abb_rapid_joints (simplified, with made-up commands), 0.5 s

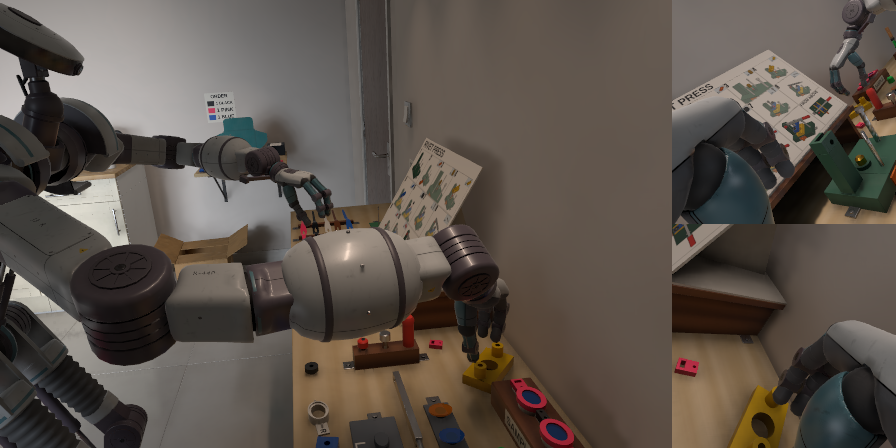R joints 94 45 -67 59 102 -55 -43, 931 -359 93, 7 8 -99, 70 70 11, 48, tips 21 24 153, 33 92 155, 9 92 155. L joints 67 73 -52 122 74 -24 3, 671 220 177, 36 -34 -87, -64 59 -49, 54, tips 22 -21 153, 34 -95 155, 9 -95 154. Torso joints 472. Base. Camera 627 -1089 580, 7 95 -31, 99 -10 -6
T_ROB_R: MoveAbsJ [93.8,44.7,-67.1,58.6,101.5,-55.4,-42.7], v10, fine, tool0;
T_ROB_R: g_MoveTo 47.9;
T_ROB_R: Set_thumb [21.4,23.8,153.1];
T_ROB_R: Set_index [33.4,92.1,154.6];
T_ROB_R: Set_middle [9.3,92.0,154.5];
T_ROB_L: MoveAbsJ [66.8,73.3,-51.7,121.8,73.5,-23.6,2.6], v10, fine, tool0;
T_ROB_L: g_MoveTo 54.0;
T_ROB_L: Set_thumb [21.6,-20.8,153.3];
T_ROB_L: Set_index [33.9,-95.5,154.6];
T_ROB_L: Set_middle [9.4,-95.0,154.0];
Set_torso [472.0];
Set_base [0.0,0.0,0.0];

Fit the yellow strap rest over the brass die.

T_ROB_R: MoveAbsJ [91.7,43.8,-66.4,57.1,101.5,-54.3,-45.0], v60, fine, tool0;
T_ROB_R: g_MoveTo 37.9;
T_ROB_R: Set_thumb [21.4,28.8,153.1];
T_ROB_R: Set_index [33.4,87.1,154.6];
T_ROB_R: Set_middle [9.3,87.0,154.5];
T_ROB_L: MoveAbsJ [66.8,73.3,-51.7,121.8,73.6,-23.6,2.5], v10, fine, tool0;
T_ROB_L: g_MoveTo 53.8;
T_ROB_L: Set_thumb [21.7,-20.8,153.4];
T_ROB_L: Set_index [33.8,-95.9,154.6];
